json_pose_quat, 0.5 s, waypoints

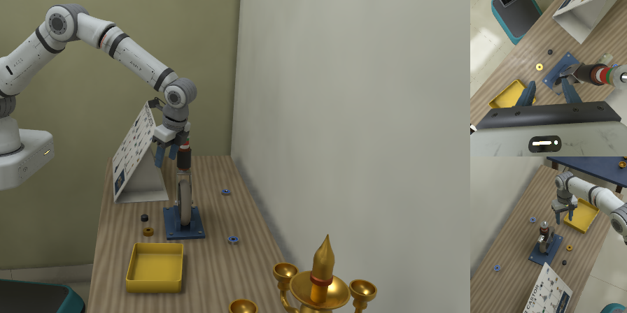R 636 -106 258, -22 21 -95, 47 88 9, 53. Camera 893 -1371 767, -4 93 -36, 100 7 6
{"arm": {"position": [0.636, -0.106, 0.258], "rotation": [0.133, -0.231, -0.961, -0.079], "gripper": 0.053}}

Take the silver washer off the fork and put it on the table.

{"arm": {"position": [0.685, -0.048, 0.339], "rotation": [0.215, -0.470, -0.847, -0.126]}}
